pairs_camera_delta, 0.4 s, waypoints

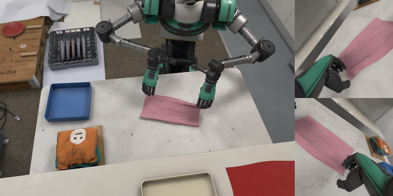R 31 -52 1269, 0 44 90, -21 88 -43, 44, tips 15 17 125, 21 76 125, 4 76 125, -12 77 122, -27 78 110. L 291 18 1223, 2 47 88, 34 -83 44, 36, tips 15 -22 125, 21 -72 125, 4 -72 125, -13 -73 122, -28 -75 109. Base. Camera 1093, 2 -53 -85

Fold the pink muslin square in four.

R: position x=-5 y=-13 z=-21 rotation rx=-0.3 ry=-1.9 rz=-3.5 thumb thumb_x=+0 thumb_y=+0 thumb_z=+0 index index_x=+0 index_y=-1 index_z=+0 middle middle_x=+0 middle_y=-1 middle_z=+0 ring ring_x=+0 ring_y=-1 ring_z=+0 little little_x=+0 little_y=+0 little_z=+0 | L: position x=+8 y=-2 z=-8 rotation rx=-0.3 ry=-0.2 rz=+0.1 grip=+1 thumb thumb_x=+0 thumb_y=+0 thumb_z=+0 index index_x=+0 index_y=+0 index_z=+0 middle middle_x=+0 middle_y=+0 middle_z=+0 ring ring_x=+0 ring_y=+0 ring_z=+0 little little_x=+0 little_y=+0 little_z=+0 | base forward=+0 left=+0 turn_left=+0.0
